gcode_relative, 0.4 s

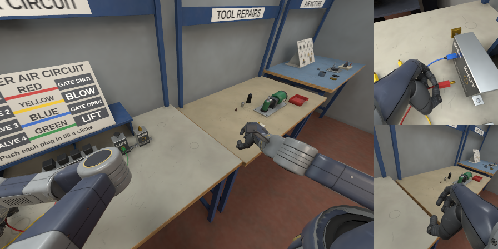R 462 -320 200, 51 27 -82, 74 -62 26, 14, tips 17 26 106, 17 68 108, 6 43 74, -10 41 66, -21 39 59. L 459 516 37, 47 6 -88, 49 -84 21, 0, tips 17 -37 106, 19 -53 108, 7 -45 62, -10 -43 56, -22 -42 51. Base. Camera 116 -23 602, 75 -20 -63, -25 -97 0

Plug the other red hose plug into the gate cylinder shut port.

T1 G91 G1 X0.0 Y0.0 Z0.0 A0.0 B0.0 C0.0 S14.4
T2 G91 G1 X17.9 Y6.4 Z-1.7 A-0.8 B1.4 C0.0 S0.0
